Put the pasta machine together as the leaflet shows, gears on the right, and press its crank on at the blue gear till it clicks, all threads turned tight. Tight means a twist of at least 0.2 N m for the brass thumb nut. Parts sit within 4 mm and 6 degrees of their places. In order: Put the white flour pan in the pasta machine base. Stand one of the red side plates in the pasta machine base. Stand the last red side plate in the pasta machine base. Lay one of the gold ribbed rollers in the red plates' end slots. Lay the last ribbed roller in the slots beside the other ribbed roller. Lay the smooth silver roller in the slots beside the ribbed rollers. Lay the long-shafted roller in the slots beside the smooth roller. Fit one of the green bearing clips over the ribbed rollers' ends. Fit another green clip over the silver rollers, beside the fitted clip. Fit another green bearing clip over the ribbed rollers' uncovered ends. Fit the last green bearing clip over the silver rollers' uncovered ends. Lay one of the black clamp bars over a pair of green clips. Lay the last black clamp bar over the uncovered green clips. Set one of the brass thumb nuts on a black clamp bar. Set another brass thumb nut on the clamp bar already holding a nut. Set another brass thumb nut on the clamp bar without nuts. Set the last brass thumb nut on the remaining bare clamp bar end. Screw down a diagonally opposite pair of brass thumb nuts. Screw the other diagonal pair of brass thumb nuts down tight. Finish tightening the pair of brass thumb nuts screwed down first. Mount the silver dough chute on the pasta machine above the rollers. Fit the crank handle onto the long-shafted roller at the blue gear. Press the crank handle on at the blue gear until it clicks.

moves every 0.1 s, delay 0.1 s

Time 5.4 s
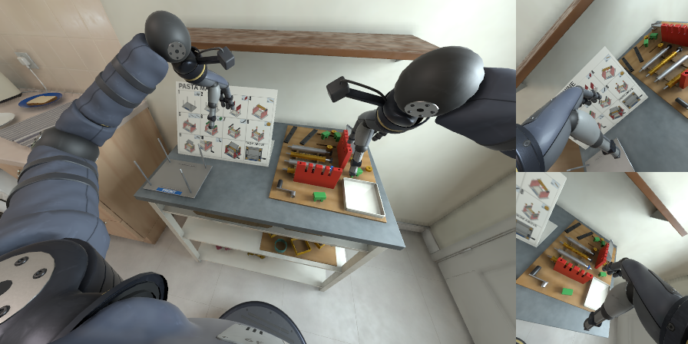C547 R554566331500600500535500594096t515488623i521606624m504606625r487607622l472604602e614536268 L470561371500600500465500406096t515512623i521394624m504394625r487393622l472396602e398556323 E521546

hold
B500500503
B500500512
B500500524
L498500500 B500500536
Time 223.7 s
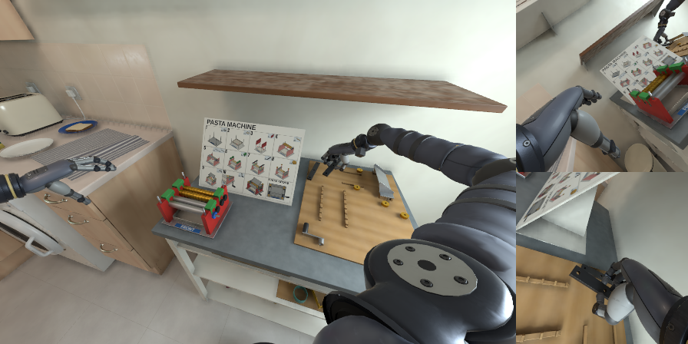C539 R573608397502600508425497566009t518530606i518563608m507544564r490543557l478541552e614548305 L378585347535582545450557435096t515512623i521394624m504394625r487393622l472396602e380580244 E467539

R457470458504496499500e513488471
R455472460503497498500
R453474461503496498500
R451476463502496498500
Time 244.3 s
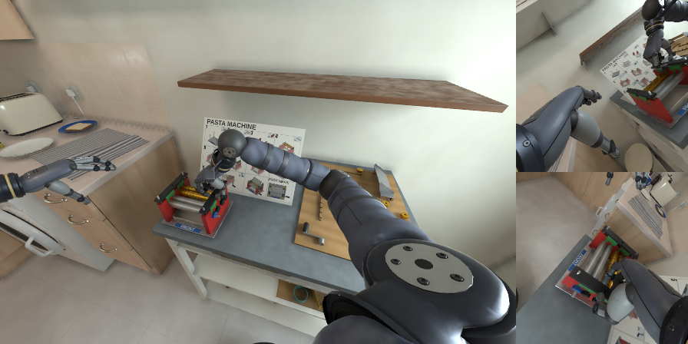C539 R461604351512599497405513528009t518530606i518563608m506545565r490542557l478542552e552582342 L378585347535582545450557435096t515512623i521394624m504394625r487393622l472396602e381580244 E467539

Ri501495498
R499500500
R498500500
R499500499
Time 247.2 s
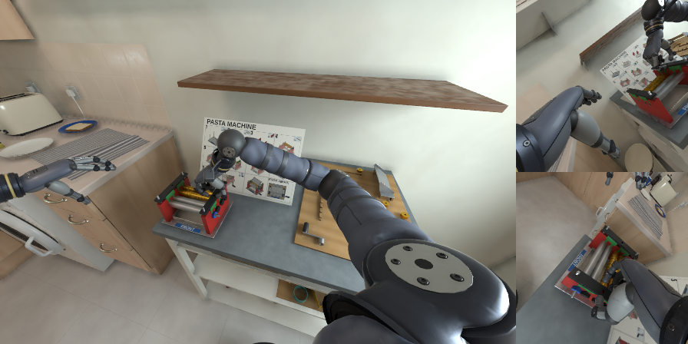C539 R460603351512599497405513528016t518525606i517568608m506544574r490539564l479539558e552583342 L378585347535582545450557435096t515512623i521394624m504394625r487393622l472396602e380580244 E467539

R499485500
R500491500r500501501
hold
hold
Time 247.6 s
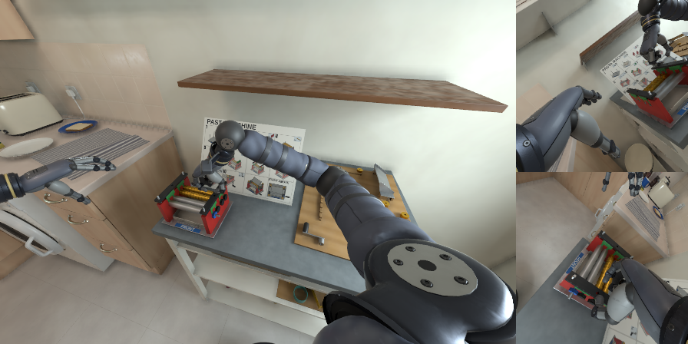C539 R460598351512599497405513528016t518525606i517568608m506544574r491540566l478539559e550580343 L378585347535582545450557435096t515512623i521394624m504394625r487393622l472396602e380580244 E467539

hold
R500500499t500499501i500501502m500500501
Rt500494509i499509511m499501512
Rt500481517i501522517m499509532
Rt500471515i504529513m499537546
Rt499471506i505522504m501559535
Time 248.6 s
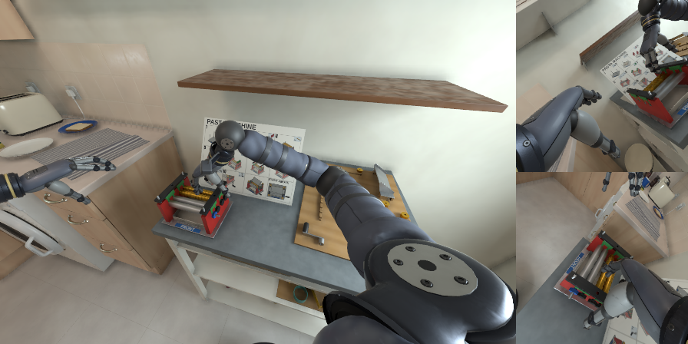C539 R460599351512599497405513528096t516488623i523604624m506603626r491540566l478539559e550580343 L378585347535582545450557435096t515512623i521394624m504394625r487393622l472396602e380580244 E467539

hold
hold
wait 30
R506496501501500500500t500515502i500487501m500492500
R513491502502501500500t500518502i500484501m500488500
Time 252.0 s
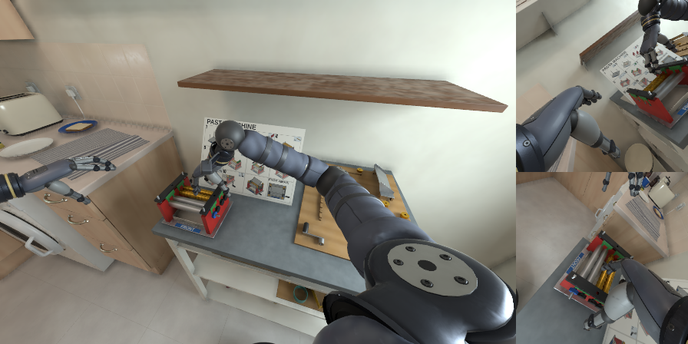C539 R460598351512599497405513528096t515488623i524606624m506606625r491540566l478539559e550580343 L378585347535582545450557435096t515512623i521394624m504394625r487393622l472396602e380580244 E467539

R522484503503503500500t500516501i500487500m500488500
R530479504503505499500t500512500i500488500m500488500
R540475506503506498500t500513500i500487500m500488500
R547474506504506497500t500515500i500487500m500488500
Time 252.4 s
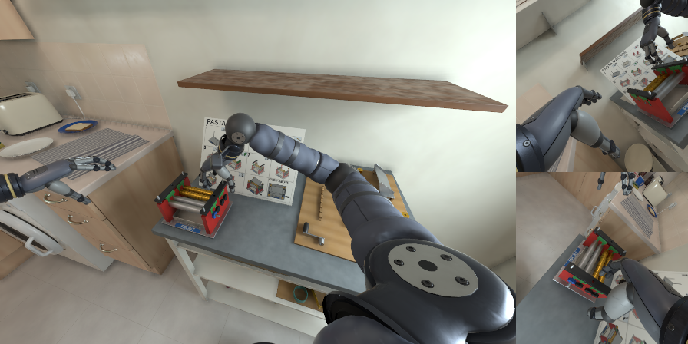C539 R469592352513599500406512532067t515508625i524587625m506591625r491540566l478539559e557577343 L378585347535582545450557435096t515512623i521394624m504394625r487393622l472396602e380580244 E467539

R554476505504507496500i500489500m500488500
R558480504503508495500t500502500i500495500m500488500
R560487502501508495500t500502500i500496500m500495500
R561492501500507494500t500498500i499500500
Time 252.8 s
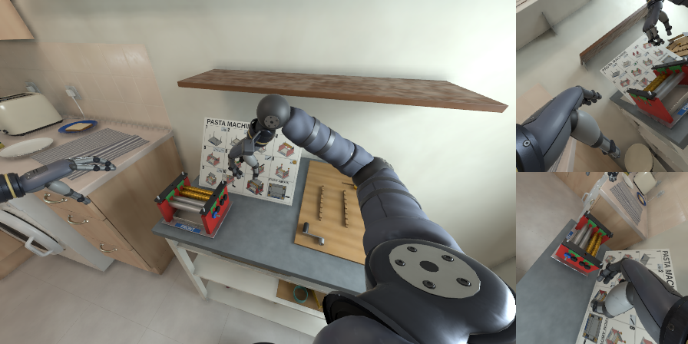C539 R492582355518598504411514543038t515521625i524573625m506575625r491540566l478539559e575570339 L378585347535582545450557435096t515512623i521394624m504394625r487393622l472396602e380580244 E467539

R562497500499507494500t500504499i499497500m500499499r500500499l500500499
R562500499498508495500t500502500i500499500m500497500r499500500l501500500
R562502499498508496500t500504500i500499500m500498500
R561504499498507497500t499500500m500499500r500500501l500500501
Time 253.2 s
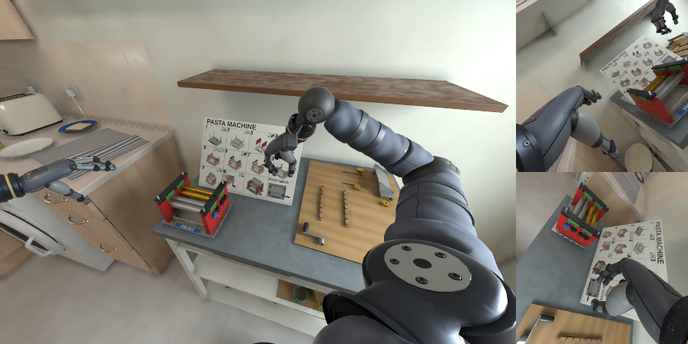C539 R519580355526597501418521553034t515523624i523570625m506572625r490540565l479539559e598560325 L378585347535582545450557435096t515512623i521394624m504394625r487393622l472396602e380580244 E467539

R561506499498507498500e541448435
R562508499498507499500t500499500e530455434
R562511500498506501500e521465437
R562514500498505503500e513475444
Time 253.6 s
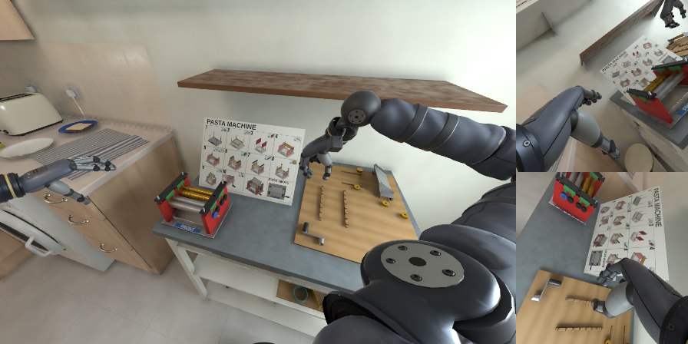C539 R546583354528596495424525560033t515523624i523570625m506571625r490540566l478539560e616539298 L378585347535582545450557435096t515512623i521394624m504394625r487393622l472396602e380580244 E467539

R561516500499504504500e509487452
R560519500500503505500
R559522500500502506500
R559524500501502506500
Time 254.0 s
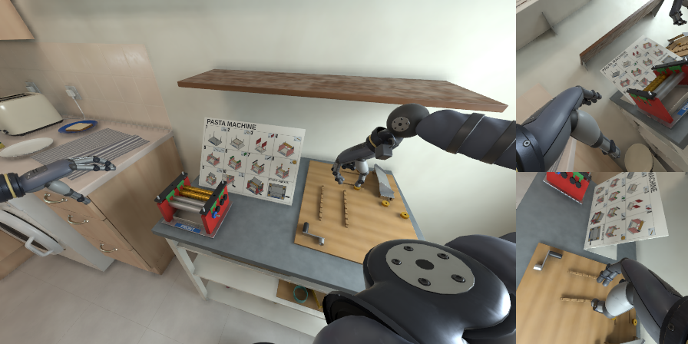C539 R572590354522597492427522565033t515523624i523570625m506571625r490540566l478539560e620532276 L378585347535582545450557435096t515512623i521394624m504394625r487393622l472396602e380580244 E467539

R558526500501501506500
R557528499501500506500
R556529498502499505500
R556529497503498505500
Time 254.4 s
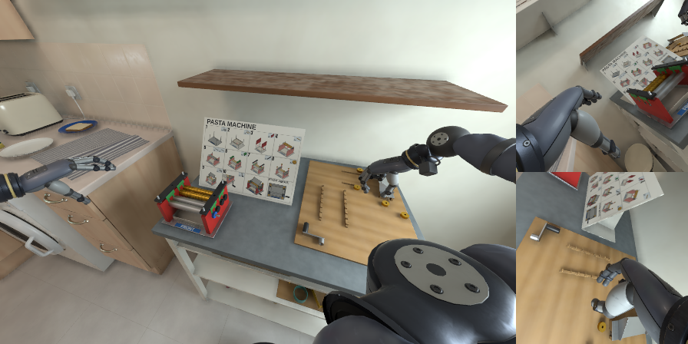C539 R597602354512599493426514566033t515523624i523570625m506571625r490540566l478539560e622538267 L378585347535582545450557435096t515512623i521394624m504394625r487393622l472396602e380580244 E467539

R554528497503498505500
R551528497503498504500
R544525497503498503500
R536520497502498503500
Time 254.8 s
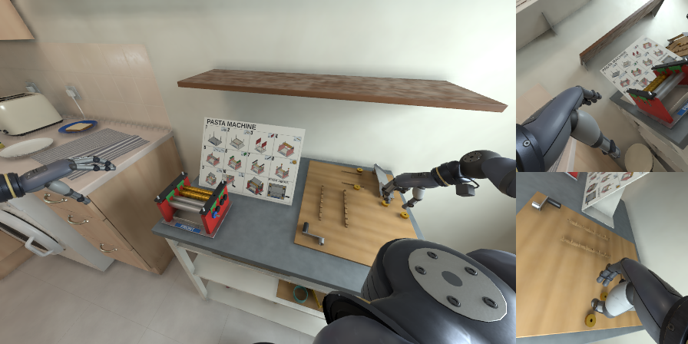C539 R621614353504600497424505565033t515523624i523570625m506571625r490540566l478539560e624548266 L378585347535582545450557435096t515512623i521394624m504394625r487393622l472396602e380580244 E467539

R526514498501498502500
R517509498501499501500
R508504499
hold
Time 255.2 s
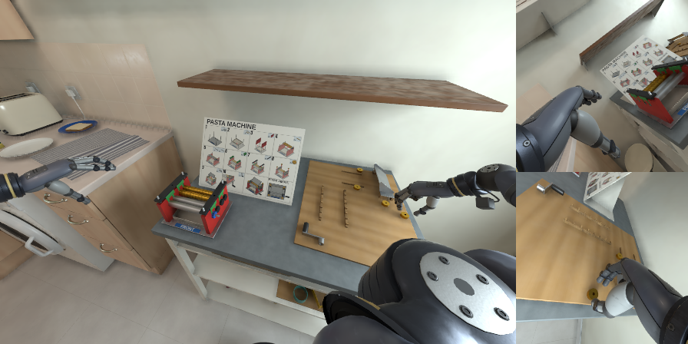C539 R633621352500600500422500563033t515523624i523570625m506571625r490540566l478539560e624555270 L378585347535582545450557435096t515512623i521394624m504394625r487393622l472396602e380580244 E467539

hold
hold
R500500500
hold
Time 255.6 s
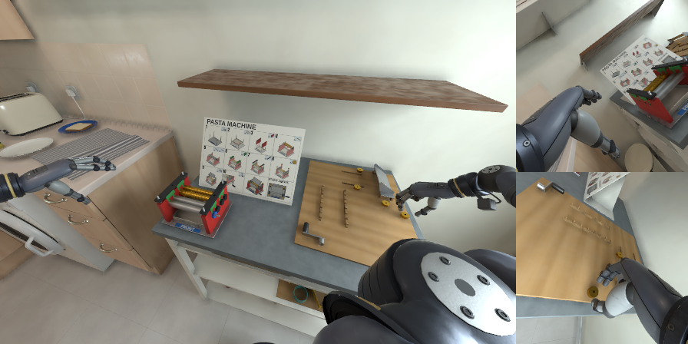C539 R633621352500600500422500563033t515523624i523570625m506571625r490540566l478539560e624555270 L378585347535582545450557435096t515512623i521394624m504394625r487393622l472396602e380580244 E467539

hold
R499506499
R498512499t500504500i500497500m500497500
R499514500t500505500i500496500m500496500
R500512500t500505500i500496500m500496500
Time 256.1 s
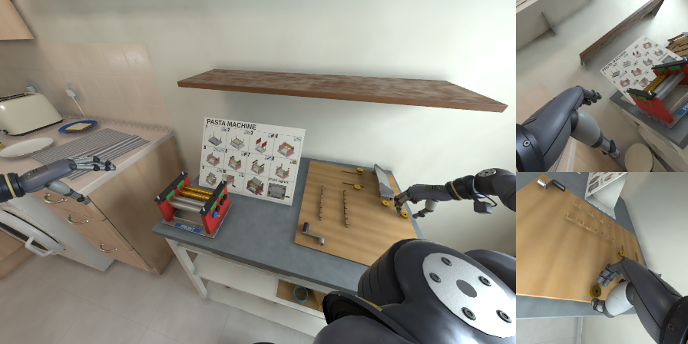C539 R633625351500600500422500563029t515525624i523569625m506570625r490540566l478539560e624556270 L378585347535582545450557435096t515512623i521394624m504394625r487393622l472396602e380580244 E467539

R500507500t500504500i500496500m500496500
Rt500504500i500496500m500496500
R500501499t500504500i500495500m500496500
Rt500499500i500501500m500496500
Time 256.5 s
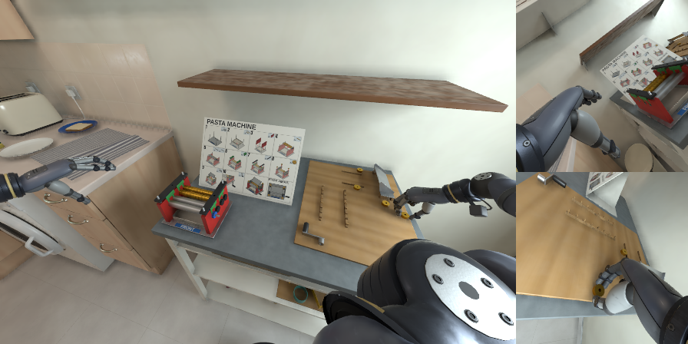C539 R633627352500600500422500563021t515529625i524565626m506564625r490540566l478539560e624557271 L378585347535582545450557435096t515512623i521394624m504394625r487393622l472396602e380580244 E467539

Rm500496501
Rt500505499i500496499m501500500
R500500500t501512497i500493498m500499498r500500498l501500498
Rt501510498i500494499m500498498r500500497
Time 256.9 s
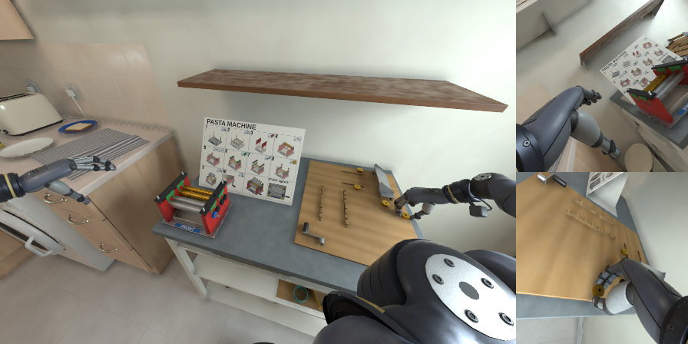C539 R633628351500600500422500563019t515529625i524564625m506562626r490540566l478539560e624557271 L378585347535582545450557435096t515512623i521394624m504394625r487393622l472396602e380580244 E467539

Rt501510498i499494499m500496498r500500497l501500497
Rr500500497
R499496500t502510497i498493498r500500497l501500497
R499490500r500500497
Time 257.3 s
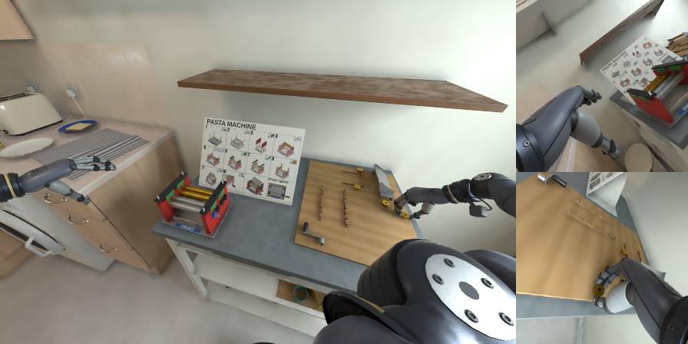C539 R633628351500600500422500563018t515531625i524564626m506562624r490540562l479539556e624557271 L378585347535582545450557435096t515512623i521394624m504394625r487393622l472396602e380580244 E467539

R496483501t502511497r500500497l500500498
R488479502499499499500i499492498r500500497l500500498
R476477504498497498500l500500498
R462475506498496498500t502512497m499496499r500501498l500501498
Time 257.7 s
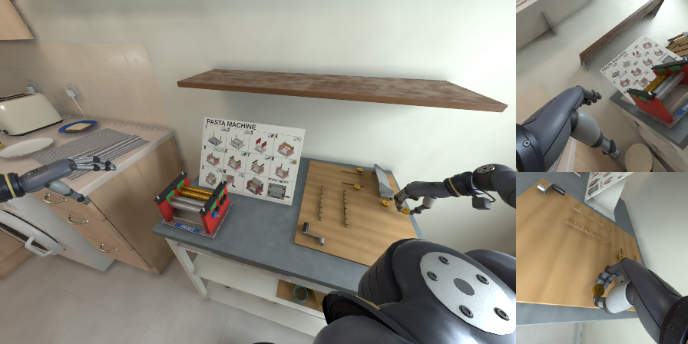C539 R629620352501600499422502562018t515531624i524564626m506562624r491540559l479539553e624554269 L378585347535582545450557435096t515512623i521394624m504394625r487393622l472396602e380580244 E467539

R451475509498495497500
R443476510498494497500l500501499
R439478510498494497500i498491497r499501499l500501499
R438480510498494497500t502513496
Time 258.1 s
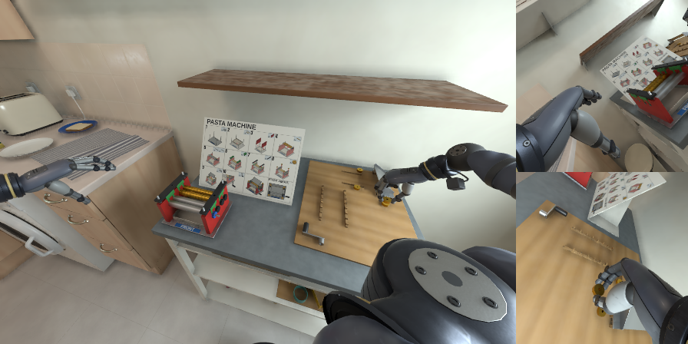C539 R607610356506600496417507555017t515531624i524564626m506562625r491541557l479540552e624547269 L378585347535582545450557435096t515512623i521394624m504394625r487393622l472396602e380580244 E467539

R438481510499494497500r499501499l500501499
R438482509499494498500r500502499
R437483509499493498500
R437484509499493499500t503514496i499490497
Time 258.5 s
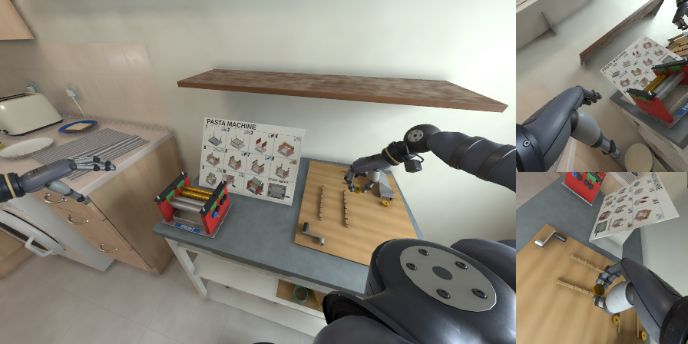C539 R580601360511599495413512547017t515531624i523564626m505562625r490542556l478542551e622543278 L378585347535582545450557435096t515512623i521394624m504394625r487393622l472396602e380580244 E467539

R437486509500494499500
R437487510500494499500
R436487509500493500500
R436488509500493500500
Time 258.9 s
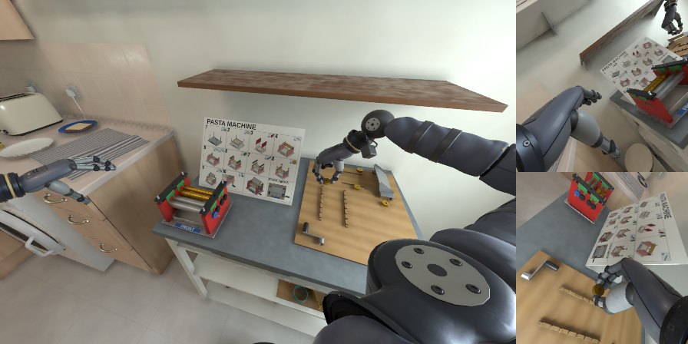C539 R553595364514599496409514538017t515531624i524564626m505562625r490543556l478542551e618545295 L378585347535582545450557435096t515512623i521394624m504394625r487393622l472396602e380580244 E467539

R436489509500493500500
R436490509501493501500
R436490509501493501500
R436490509501493501500e456513546
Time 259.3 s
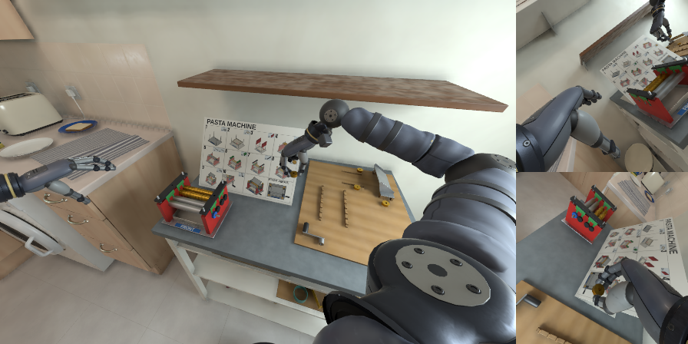C539 R525591368514599497405514528017t515531624i524564626m505562625r490543556l478542551e606553316 L378585347535582545450557435096t515512623i521394624m504394625r487393622l472396602e380580244 E467539

R436491508501493502500
R436492508501494502500
R436494507501494502500
R436496507501493503500
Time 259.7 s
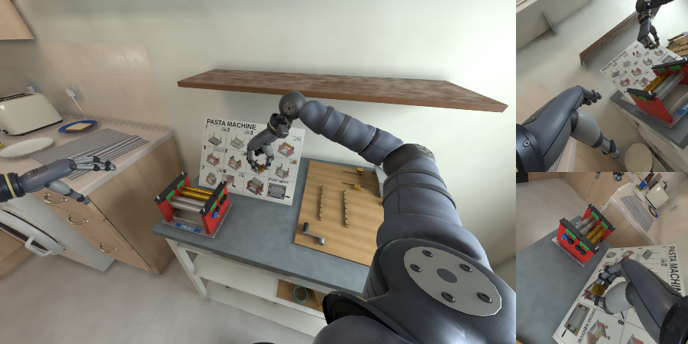C539 R497587372512599499403512519017t515531624i524564626m505562625r490543556l478542551e585558335 L378585347535582545450557435096t515512623i521394624m504394625r487393622l472396602e380580244 E467539

R436498507501493503500
R436501508501494503500
R436504507500494504500e445501513
R437507507500494504500
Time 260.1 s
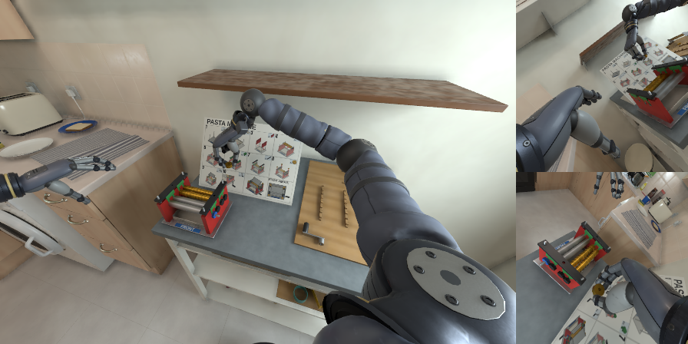C539 R468587376508600500401508509017t515531624i524564626m505562625r490543556l478542551e561560345 L378585347535582545450557435096t515512623i521394624m504394625r487393622l472396602e380580244 E467539

R438509507501494504500
R438512506501494504500
R444512506501495504500
R453511505501495503500t502514496i498489497m501498500
